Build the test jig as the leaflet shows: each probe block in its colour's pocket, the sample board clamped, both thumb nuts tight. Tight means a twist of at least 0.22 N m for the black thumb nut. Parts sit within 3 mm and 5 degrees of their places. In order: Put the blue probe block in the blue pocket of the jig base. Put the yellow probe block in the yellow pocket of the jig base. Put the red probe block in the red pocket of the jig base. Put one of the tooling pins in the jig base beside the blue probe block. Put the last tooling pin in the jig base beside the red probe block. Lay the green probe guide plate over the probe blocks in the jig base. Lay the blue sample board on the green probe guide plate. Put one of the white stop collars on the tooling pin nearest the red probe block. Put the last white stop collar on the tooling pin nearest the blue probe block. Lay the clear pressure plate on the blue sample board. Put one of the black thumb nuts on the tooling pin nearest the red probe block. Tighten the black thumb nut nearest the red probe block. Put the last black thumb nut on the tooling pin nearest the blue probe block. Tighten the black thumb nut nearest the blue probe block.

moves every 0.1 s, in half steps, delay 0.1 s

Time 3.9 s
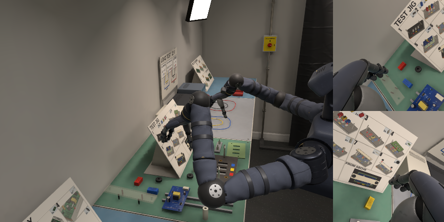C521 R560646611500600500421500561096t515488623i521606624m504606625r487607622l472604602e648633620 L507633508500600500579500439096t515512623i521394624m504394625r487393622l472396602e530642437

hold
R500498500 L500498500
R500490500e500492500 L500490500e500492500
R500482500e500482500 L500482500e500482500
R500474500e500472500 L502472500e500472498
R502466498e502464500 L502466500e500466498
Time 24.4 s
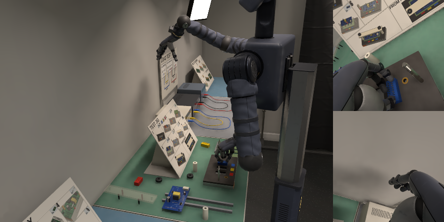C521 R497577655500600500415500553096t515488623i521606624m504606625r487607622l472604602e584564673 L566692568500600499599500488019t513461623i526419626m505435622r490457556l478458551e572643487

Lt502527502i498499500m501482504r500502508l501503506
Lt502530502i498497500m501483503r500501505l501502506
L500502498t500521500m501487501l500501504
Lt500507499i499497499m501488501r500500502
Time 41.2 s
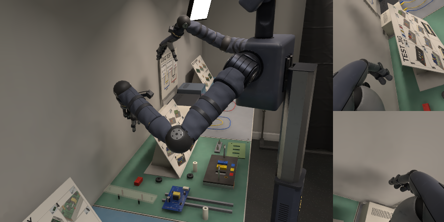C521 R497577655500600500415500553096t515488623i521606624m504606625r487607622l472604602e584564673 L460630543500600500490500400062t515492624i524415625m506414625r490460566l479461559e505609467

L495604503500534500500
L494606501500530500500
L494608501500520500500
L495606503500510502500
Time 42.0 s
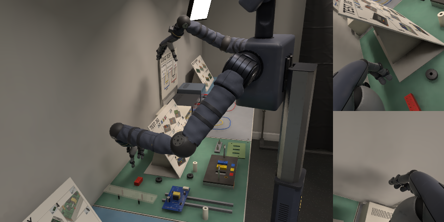C521 R497577655500600500415500553096t515488623i521606624m504606625r487607622l472604602e584564673 L457676544500600500465500406062t515492624i524415625m506414625r490460566l479461559e509620478

L496562501
L498544502
L500524502
hold
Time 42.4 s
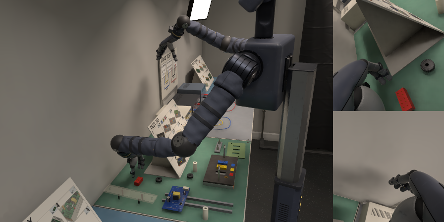C521 R497578655500600500415500553096t515488623i521606624m504606625r487607622l472604602e584564673 L456688544500600500465500406062t515492624i524415625m506414625r490460566l479461559e510623483

hold
hold
L500514498
L502530498
L502540500
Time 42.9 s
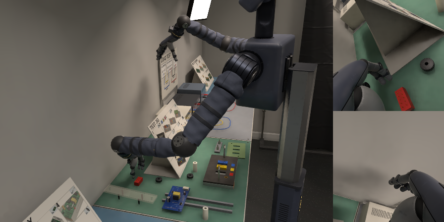C521 R497577655500600500415500553096t515488623i521606624m504606625r487607622l472604602e584564673 L456689544500600500465500406062t515492624i524415625m506414625r490460566l479461559e510623484

L502542500
L500536500500502500500
L500526500
L500512498
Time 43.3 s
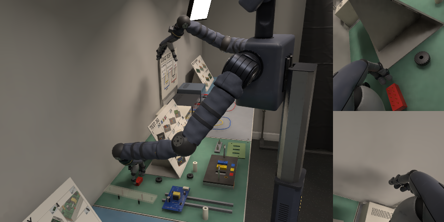C521 R497577655500600500415500553096t515488623i521606624m504606625r487607622l472604602e584564673 L457698544500600500465500406062t515492624i524415625m506414625r490460566l479461559e510625488

hold
hold
hold
Lt500495500i500505500m500505500
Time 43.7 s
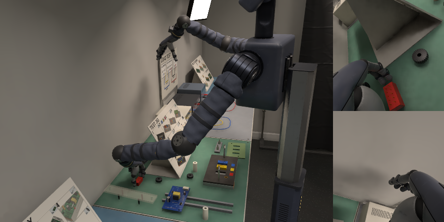C521 R497577655500600500415500553096t515488623i521606624m504606625r487607622l472604602e584564673 L457699544500600500464500407062t515492624i524415625m506414625r490460566l479461559e510625489

hold
Lt500495500i500505500m500505500
Lt500496500i500505500m500505500
Lt500496500i500505500m500505500
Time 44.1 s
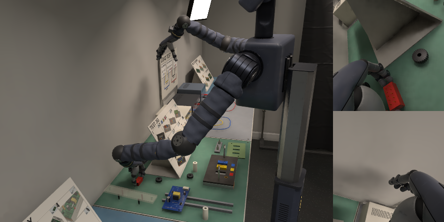C521 R497577655500600500415500553096t515488623i521606624m504606625r487607622l472604602e584564673 L457699544500600500465500407050t515486624i524421625m506421625r490460566l479461559e510625489

Lt500496500i500505500m500505500
Lt500496500i500505500m500505500
Lt500499500i499501500m501500500
Lt500487498i499505499m500505499r500500499l500499499
Lt502475495i499511498m500510497r500500497l500500498
Lt503468491i499516496m499515495l501500497
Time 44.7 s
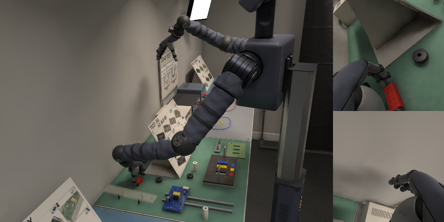C521 R497577655500600500415500553096t515488623i521606624m504606625r487607622l472604602e584564673 L457699544500600500465500407045t515484625i524425626m506424625r490460566l479461559e510625489

Lr500500497l501500497
Lt503468491i498518496m499517495r500500497
Lr500500497l500500498
Lr500500497l500500498
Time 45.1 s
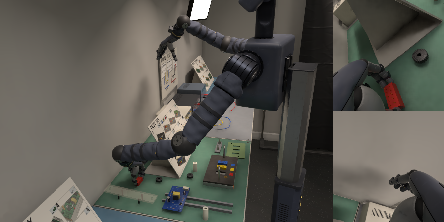C521 R497577655500600500415500553096t515488623i521606624m504606625r487607622l472604602e584564673 L457699544500600500465500407042t515482624i524425625m506425625r490460561l479461556e510625489

hold
Lm500516495r500499497l500499498
L498492500
L499478496
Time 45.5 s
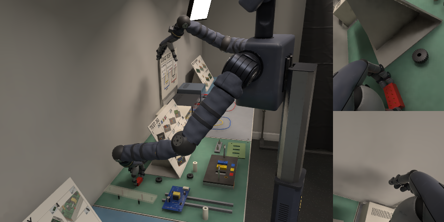C521 R497577655500600500415500553096t515488623i521606624m504606625r487607622l472604602e584564673 L457699544500600500465500407042t515483624i524426625m506426625r490460558l479460553e510625489

L495464483500506500500i498517496r500499499l500499499
L490454468500518500500
L488436465502532500500
L493414470500546498500r499499499l500499499
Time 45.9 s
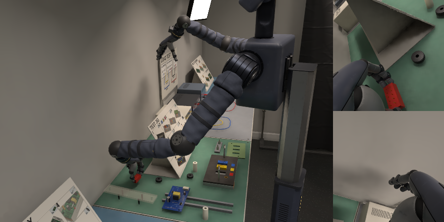C521 R497577655500600500415500553096t515488623i521606624m504606625r487607622l472604602e584564673 L455691539500600500456500410042t515483624i524426625m506426625r490459557l478459552e509623486

L518412483498558498500
L552428496500564500500
L578450505500568500500
L592468507498568498500
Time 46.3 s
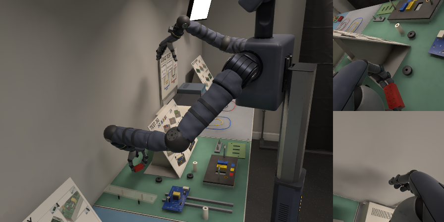C521 R497578655500600500415500553096t515488623i521606624m504606625r487607622l472604602e584564673 L462675536499600500423500437042t515483624i524426625m506426625r490458556l478458551e505617482

L595480512498568498500e502494488
L597488514500570498500e491482484
L599490515500570498500e483472484
L607494514498568498500e483476493
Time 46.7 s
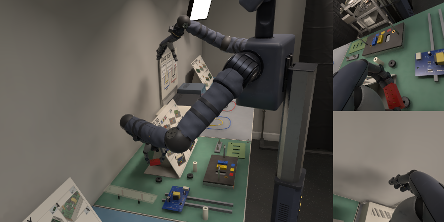C521 R497577655500600500415500553096t515488623i521606624m504606625r487607622l472604602e584564673 L482670539499600500402499483042t515483624i524426625m506426625r490458556l478458551e505615478

L613496516498562498500e485482501
L617498518500556498500e492496509
L621500519500540498500e494500509
L621502519500518498500e505510507
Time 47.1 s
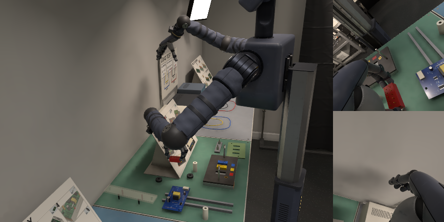C521 R497578655500600500415500553096t515488623i521606624m504606625r487607622l472604602e584564673 L505669542499600500404499526042t515483624i524426625m506426625r490458556l478458551e502612477

L619504517e515522505
L619506517e525532509
L619508517500500498500
L617512518
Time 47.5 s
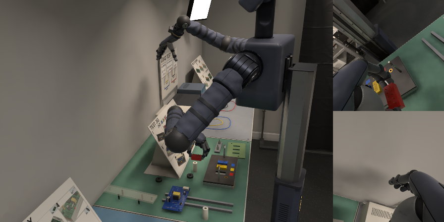C521 R497577655500600500415500553096t515488623i521606624m504606625r487607622l472604602e584564673 L534671546499600500405500530042t515483624i524426625m506426625r490458556l478458551e506618480

L613522518
L603536516
L575552512
L536568505
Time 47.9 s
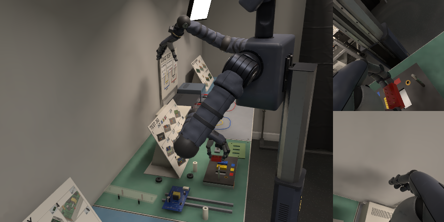C521 R497577655500600500415500553096t515488623i521606624m504606625r487607622l472604602e584564673 L554677549500600499405500530042t515483624i524426625m506426625r490458556l478458551e512625484

L508568500
L498556498
L498536500
hold
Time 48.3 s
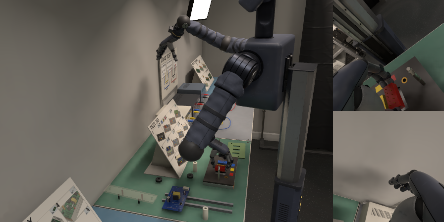C521 R497577655500600500415500553096t515488623i521606624m504606625r487607622l472604602e584564673 L556690549500600499405500530042t515483624i524426625m506426625r490458556l478458551e517629485

hold
hold
L500500500
L500502500
L500506498502498500500
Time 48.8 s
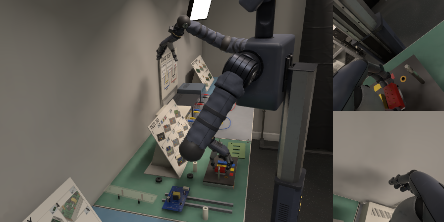C521 R497577655500600500415500553096t515488623i521606624m504606625r487607622l472604602e584564673 L556691549500600500405500530042t515483624i524426625m506426625r490458556l478458551e517629485

L500508498
L500510498
L500512500
L500514500
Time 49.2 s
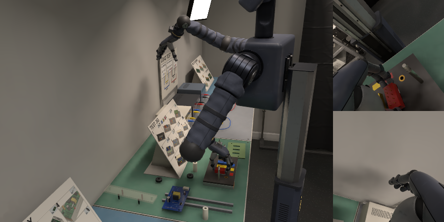C521 R497577655500600500415500553096t515488623i521606624m504606625r487607622l472604602e584564673 L556693549500600501404500529042t515483624i524426625m506426625r490458556l478458551e518629485

L500512500
hold
hold
hold
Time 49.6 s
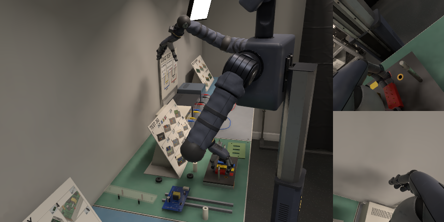C521 R497577655500600500415500553096t515488623i521606624m504606625r487607622l472604602e584564673 L557695549500600501404500530042t515482624i524426625m506425625r490458556l478458551e518630485

Lt501483497i499509499m500508498
Lt501500500i500501500m500501500
Lt500502500i500499500m500499500
Lt500503500i500498500m500498500
Lt500503500i500497500m500497500
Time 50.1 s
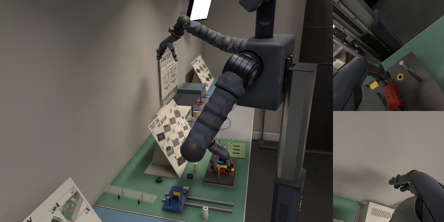C521 R497577655500600500415500553096t515488623i521606624m504606625r487607622l472604602e584564673 L556695549500600501404500530046t515485624i524424626m506423625r490458556l478458551e518630485

Lt500507500i500492500m500493500r500501502l500501501
Lt500505500m500493500r501503503l500500503
Li500497500m500496500r500501506l500501503
L502496500t500494500i500505500m500505500r500500508l501502507
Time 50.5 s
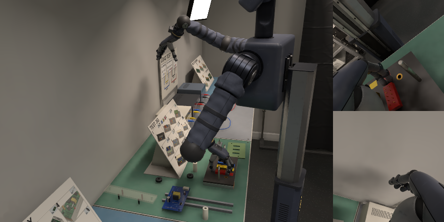C521 R497577655500600500415500553096t515488623i521606624m504606625r487607622l472604602e584564673 L556695549500600501404500529060t515491624i524416626m506416625r490460560l478459554e518630485

L502478500t500487500i500511500m500512500
L500456500500496500500i500512500m500512500r500500504
L500436500500486500500t500493500i500504500m500504500
L501424504500476498500t501492499i499505499m500505499r500500499
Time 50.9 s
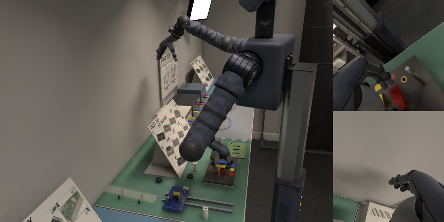C521 R497577655500600500415500553096t515488623i521606624m504606625r487607622l472604602e584564673 L556688549500600501404499527037t515479625i524428626m506428626r490460566l479461559e517629484

L505422529500464498500t500499500i500504500m500504500r500501500
L507428558498452500500t500495499i500505499m500504499r500500499
L510448587498444500500t501482495i499510498m500509497r500500498l500500498
L513470604500440500500t500495499i500502499m500503499r500499500l501500500
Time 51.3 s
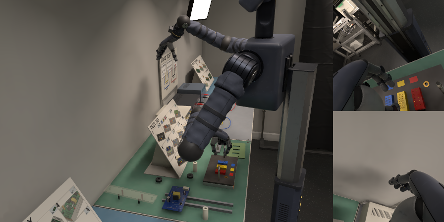C521 R497577655500600500415500553096t515488623i521606624m504606625r487607622l472604602e584564673 L557673557500600500400500498027t515474624i524432625m506432625r490460565l479461559e516628483

L514486609500436500500t501490498i499505499m500506499r500500498l500500499
L512492608500434500500t499510503i501495502m500495502r500500502l500500501e543536551
L512498608502434500500l500500501e551536553
L514502609502434500500e557534556
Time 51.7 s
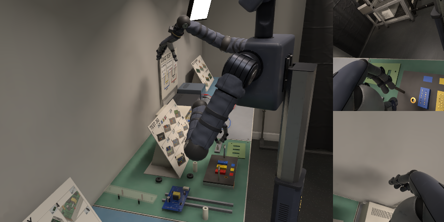C521 R497578655500600500415500553096t515488623i521606624m504606625r487607622l472604602e584564673 L560669581500600499412500452019t515468623i523434625m506435624r490460565l478461559e522634494

L513506611502434500500
L513510611502436500500
L512522606502444502500t500501500
L511536592502450502500
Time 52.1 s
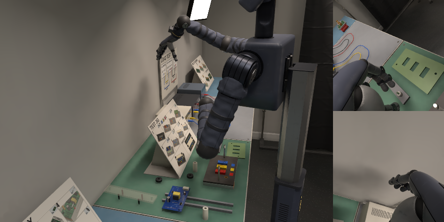C521 R497577655500600500415500553096t515488623i521606624m504606625r487607622l472604602e584564673 L563672607501600500448500415028t515474625i524432626m506432625r490460566l479461559e538641511

L508554556502460502500
L503566519502472502500
L500562500502484502500
L501548496502492500500
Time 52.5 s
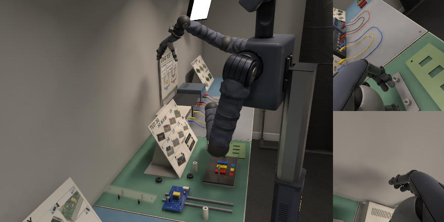C521 R497577655500600500415500553096t515488623i521606624m504606625r487607622l472604602e584564673 L564682614500600500467500405028t515475625i524432626m506432625r490460566l479461559e546643514

L500528498
hold
hold
hold
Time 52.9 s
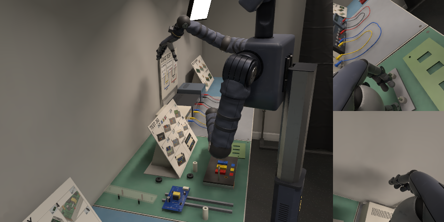C521 R497577655500600500415500553096t515488623i521606624m504606625r487607622l472604602e584564673 L564687614500600500469500405028t515475625i524432626m506432625r490460566l479461559e548644513

L500516498
L500532498
L502540498
L502540500
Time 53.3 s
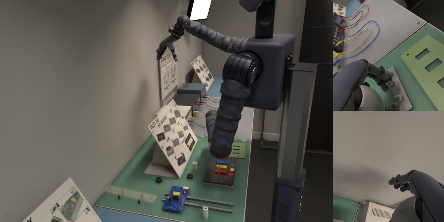C521 R497577655500600500415500553096t515488623i521606624m504606625r487607622l472604602e584564673 L564692614500600501469501405028t515475625i524432626m506432625r490460566l479461559e548644513

L502536500
L500528500
L500514500
hold
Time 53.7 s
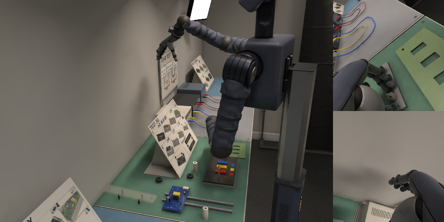C521 R497577655500600500415500553096t515488623i521606624m504606625r487607622l472604602e584564673 L564699614500600500469500405028t515475625i524432626m506432625r490460566l479461559e549644513

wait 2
Lt500494500i500507500m500505500
hold
Li500507499m500505500
Lt500495500i500507499m500505500
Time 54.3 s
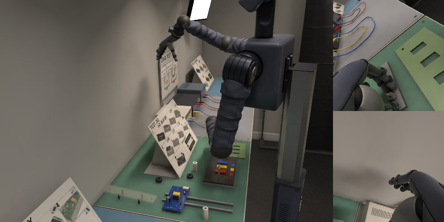C521 R497577655500600500415500553096t515488623i521606624m504606625r487607622l472604602e584564673 L564699614500600501469501405020t515471625i524437626m506435625r490460566l479461559e549644513

Lt500495500i500506500m500505500
Lt500495500i500505500m500505500
Lt500500499i500505500m500505500
Lt500501500i500501500m500505500
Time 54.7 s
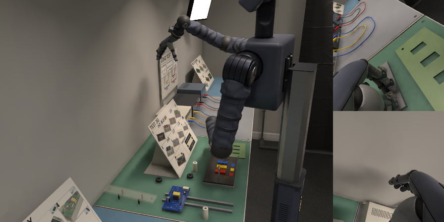C521 R497577655500600500415500553096t515488623i521606624m504606625r487607622l472604602e584564673 L564699614500600501469501405009t515466625i524444626m506442625r490460566l479461559e549644513

Lt500497499i499502499m500500499
Lt501491498i499502499m500501499r500500499
Lt501487497i499504499m500502499r500500497l500500497
Lt501490497m500503498l501500497
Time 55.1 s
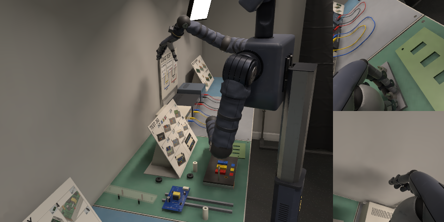C521 R497577655500600500415500553096t515488623i521606624m504606625r487607622l472604602e584564673 L564699614500600501469501405007t515466624i524445626m506443625r490460566l479461559e549644513

Li499505498m500504498r500500497
L500494500r500500497l501499498
L500480500m499505498r500500497l501500498
L500462500500494500500r500500497l500500498
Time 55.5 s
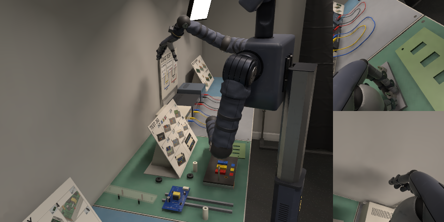C521 R497577655500600500415500553096t515488623i521606624m504606625r487607622l472604602e584564673 L564698614500600501469501405006t514465624i524445626m507442625r490460562l479460556e549644513

L500444500500484500500t502491497r500500497l500500498
L502428498500474500500l500500498
L501414496500464502500t502490497i498505498r500499497l500499498
L500414478498452502500t502489497i498506498m500505498l500499498
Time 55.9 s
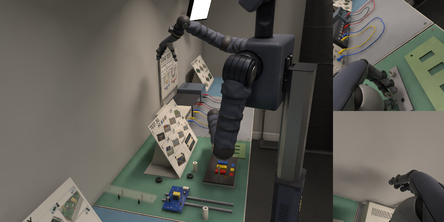C521 R497578655500600500415500553096t515488623i521606624m504606625r487607622l472604602e584564673 L564687614500600501480501402005t515464624i524445625m506443625r490460559l479460553e553645511

L498424449498442500500
L494444424500436500500r499499499l500499499
L493470407500436500500
L495492399498436502500
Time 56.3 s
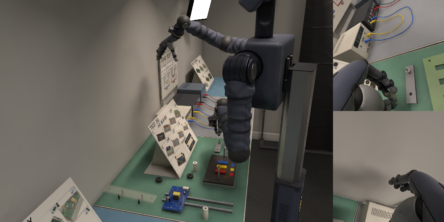C521 R497578656500600500415500553096t515488623i521606624m504606625r487607622l472604602e584564673 L563671605500600501520501402005t515464624i524445626m506443625r490459557l478459551e568645503

L495506397498436502500r500498499
L497526408498438502500
L498552426498442502500
L497570451500450502500
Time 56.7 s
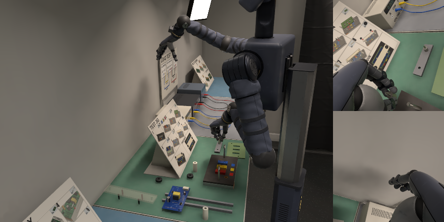C521 R497577655500600500415500553096t515488623i521606624m504606625r487607622l472604602e584564673 L562673582500600500566500425005t515464624i524445626m506443625r490457556l478458551e589638483

L500574478500462500500
L501566494500474500500
L500552500500484502500
L500534500
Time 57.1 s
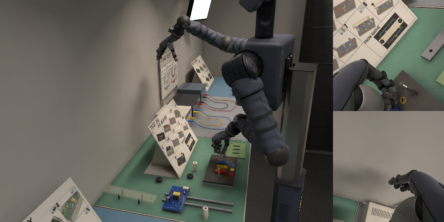C521 R497577655500600500415500553096t515488623i521606624m504606625r487607622l472604602e584564673 L562686577500600500582500443005t515464624i524445626m506443625r490457556l478458551e594636483

L502516500500498500500
hold
L500500498
hold
